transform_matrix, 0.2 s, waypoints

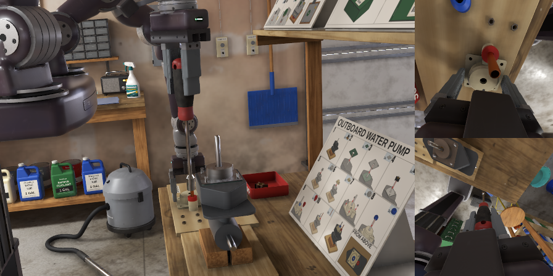R 330 -305 432, -1 0 -100, 58 -82 -1, 32. L 370 261 37, 0 0 -100, -100 -1 0, 84. Base. Camera 267 -1110 533, 12 97 -23, 99 -14 -7
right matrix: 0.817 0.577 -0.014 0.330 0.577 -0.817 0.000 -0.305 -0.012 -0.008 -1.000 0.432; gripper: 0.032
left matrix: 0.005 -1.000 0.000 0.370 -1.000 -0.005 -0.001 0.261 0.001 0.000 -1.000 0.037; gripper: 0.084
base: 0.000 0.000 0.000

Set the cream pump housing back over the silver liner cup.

right matrix: 0.817 0.577 -0.015 0.331 0.577 -0.817 0.000 -0.305 -0.012 -0.009 -1.000 0.433; gripper: 0.023
left matrix: 0.005 -1.000 0.001 0.369 -1.000 -0.005 -0.001 0.261 0.001 -0.001 -1.000 0.037; gripper: 0.044
